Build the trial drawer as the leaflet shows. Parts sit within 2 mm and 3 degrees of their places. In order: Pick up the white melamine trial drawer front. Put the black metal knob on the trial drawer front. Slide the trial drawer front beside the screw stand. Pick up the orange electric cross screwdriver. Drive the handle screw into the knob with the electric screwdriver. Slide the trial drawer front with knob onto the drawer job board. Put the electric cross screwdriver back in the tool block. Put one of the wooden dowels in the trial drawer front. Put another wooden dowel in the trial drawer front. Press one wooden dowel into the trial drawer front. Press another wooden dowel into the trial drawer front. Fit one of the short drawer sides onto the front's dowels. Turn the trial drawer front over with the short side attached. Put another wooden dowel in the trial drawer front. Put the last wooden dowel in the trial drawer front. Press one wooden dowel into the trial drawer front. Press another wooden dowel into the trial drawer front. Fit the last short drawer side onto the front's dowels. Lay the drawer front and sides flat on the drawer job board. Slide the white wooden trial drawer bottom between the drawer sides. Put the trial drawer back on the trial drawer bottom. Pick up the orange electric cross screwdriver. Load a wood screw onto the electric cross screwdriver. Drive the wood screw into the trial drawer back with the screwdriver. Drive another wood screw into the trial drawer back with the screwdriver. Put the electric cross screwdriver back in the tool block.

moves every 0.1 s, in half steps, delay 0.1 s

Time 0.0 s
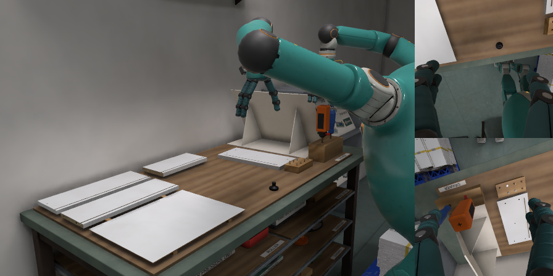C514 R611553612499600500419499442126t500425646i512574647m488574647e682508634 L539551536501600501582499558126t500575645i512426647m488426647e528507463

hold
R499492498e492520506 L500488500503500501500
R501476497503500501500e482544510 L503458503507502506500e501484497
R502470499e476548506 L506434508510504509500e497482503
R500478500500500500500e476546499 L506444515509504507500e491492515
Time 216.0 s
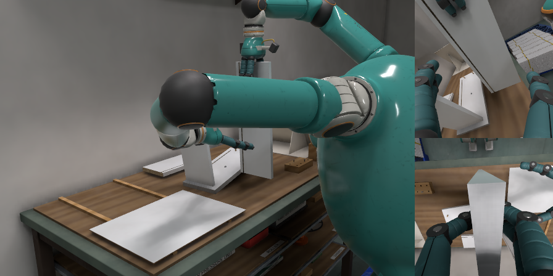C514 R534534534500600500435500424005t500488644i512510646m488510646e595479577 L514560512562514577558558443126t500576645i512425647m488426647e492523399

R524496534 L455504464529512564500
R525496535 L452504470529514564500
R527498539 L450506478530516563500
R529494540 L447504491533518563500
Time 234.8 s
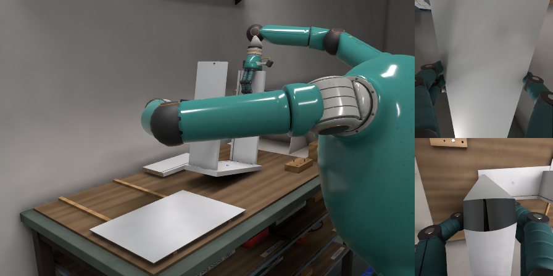C514 R540549617489598482441479422030t500476645i512523646m488522646e616503604 L498558563561518577422500562110t500565646i512438647m488438647e480543446

R498532495514504513500
R500532496502500501500
R500534496492496485500
R498534495488496479500
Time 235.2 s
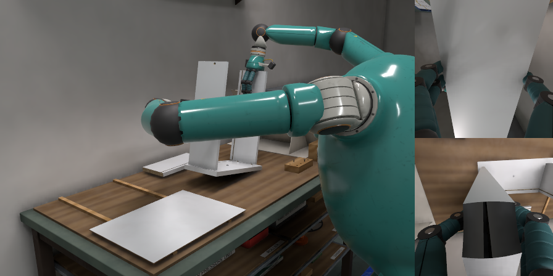C514 R540549617484598486441479422030t500476645i512523646m488522646e622503605 L498557563561518577422500562110t500565646i512438647m488438647e480543446

R501532494489496481500
R499532497498498495500
R496532498509502509500e528498507
R496532498515504514500
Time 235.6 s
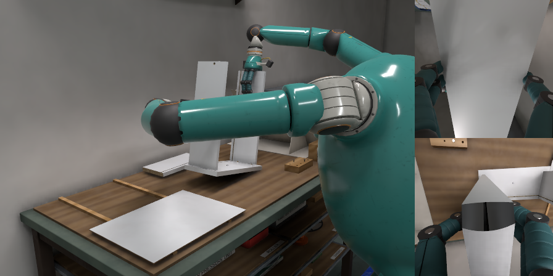C514 R540550616489598482441479422030t500476645i512523646m488522646e616504604 L498557563561518577422500562110t500565646i512438647m488438647e480543446

R497532496514504513500
R498532495502500501500
R501532494492498485500
R500532496486496478500
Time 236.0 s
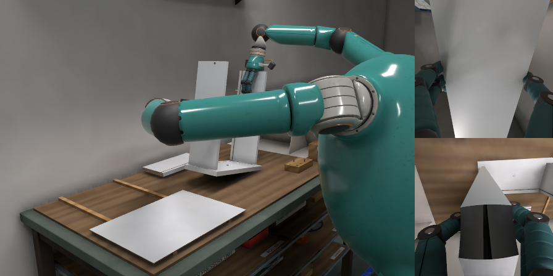C514 R540550617484598486441479422030t500476645i512523646m488522646e622502605 L498557563561518577422500562110t500565646i512438647m488438647e480543446

R500530496487496481500
R498530495495498491500
R496532498504500500500
R496534498507500503500
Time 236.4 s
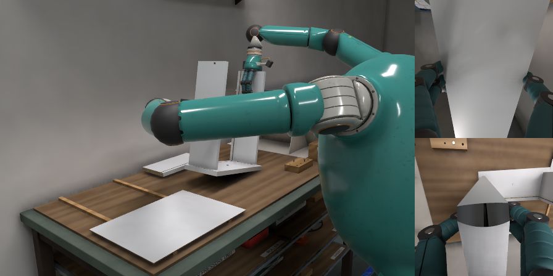C514 R541550616491598480440479423030t500476645i512523646m488522646e615503604 L498557563561518577422500562110t500565646i512438647m488438647e480543446

R495534496506500505500
Lm500535500
R498534495
hold
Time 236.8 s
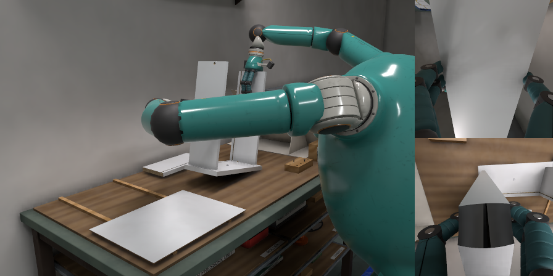C514 R540550616487598484441479422030t500476645i512523646m488522646e619503605 L498557563561518577422500562110t500565646i512438647m488438647e480543446

hold
R501520498
R502506501
R501494503
R503482504e501486494
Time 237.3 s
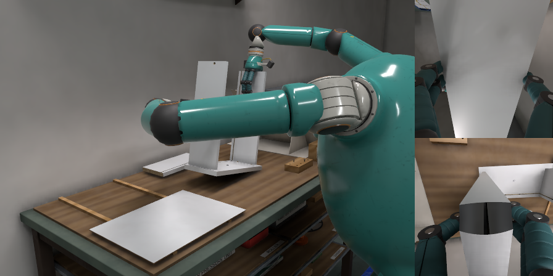C514 R541549617488598483441480422030t500476645i512523646m488522646e619503605 L498557564561518577422500562110t500565646i512438647m488438647e480543446

R504484502
R502494501
R500502500500502500500
hold
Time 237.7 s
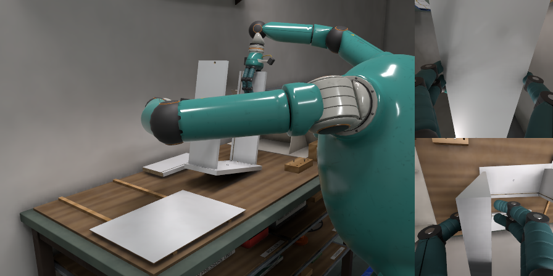C514 R541547617488598484441480422030t500476645i512523646m488522646e619501604 L498557564561518577422500562110t500565646i512438647m488438647e480542446

hold
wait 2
R499506502
R499508502
hold
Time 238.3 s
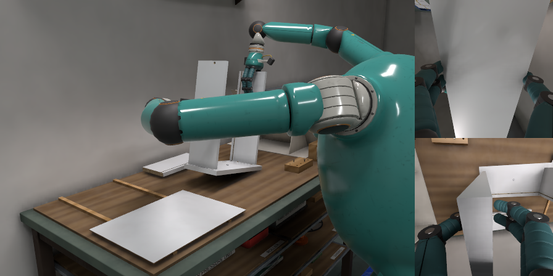C514 R541547617488598484440480422030t500476645i512523646m488522646e619501604 L498557564561518577422500562110t500565646i512438647m488438647e480542446

hold
hold
hold
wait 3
R501510498
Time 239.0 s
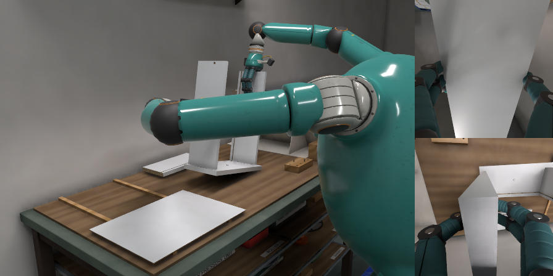C514 R541547617488598484440480422030t500476645i512523646m488522646e619501604 L498557564561518577422500562110t500565646i512438647m488438647e480542446

R500518496
R500522496
R500522496
R500526496496500498500
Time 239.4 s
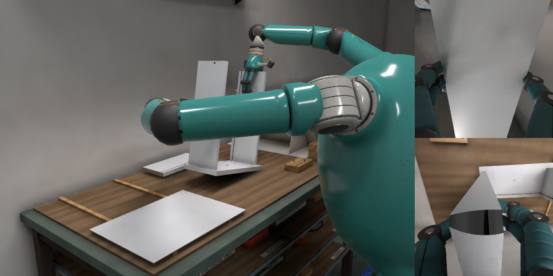C514 R541550617487598484440480422030t500476645i512523646m488522646e619502605 L498557564561518577422500562110t500565646i512438647m488438647e480542446

R498532495495500496500
R498538495492498489500
R498540495490496484500
R497542496498500495500
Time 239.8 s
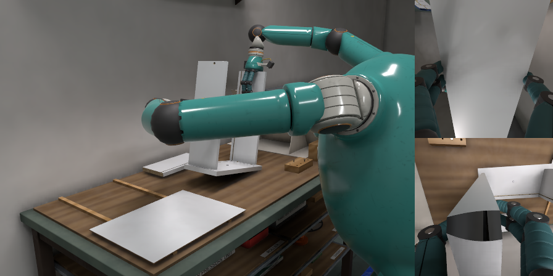C514 R541550616489598481440478423030t500476645i512523646m488522646e617503604 L498557563561518577422500562110t500566646i512438647m488438647e480543446

R498542499509502509500
R500542500513504515500
R501540498510504511500e542504509
R502540496501500498500e505502503
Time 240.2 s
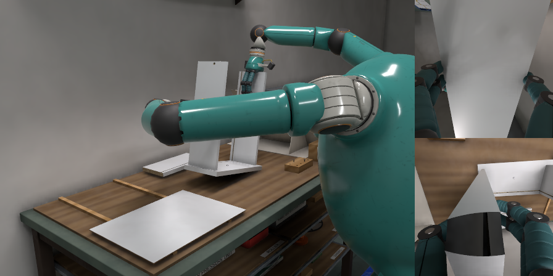C514 R540550616483598487440479423030t500476645i512523646m488522646e622503605 L498558563561518577422500562110t500566646i512438647m488438647e480543446

R500540496491496487500
R499540497485496480500
R501538498486496482500
R500538500497498496500
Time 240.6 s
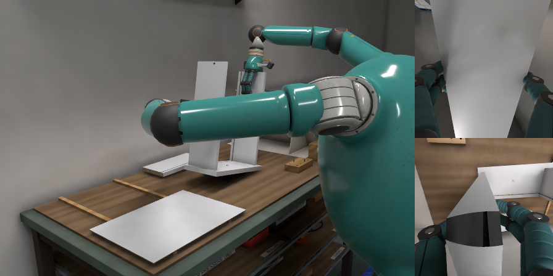C514 R541550616489598482440479423030t500476645i512523646m488522646e617503604 L498558563561518577422500562110t500566646i512438647m488438647e480543446

R498538499509502509500
R499538497514504513500
R502538496511504514500
R502538496500500500500
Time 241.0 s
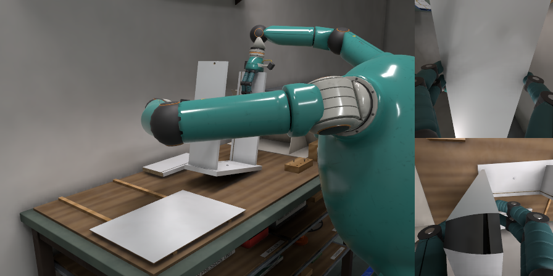C514 R540550616483598487440479423030t500476645i512523646m488522646e622502605 L498557563561518577422500562110t500566646i512438647m488438647e480543446

R502540496491496487500
R499538497485496480500
R499538497487496481500
R498538499495498491500
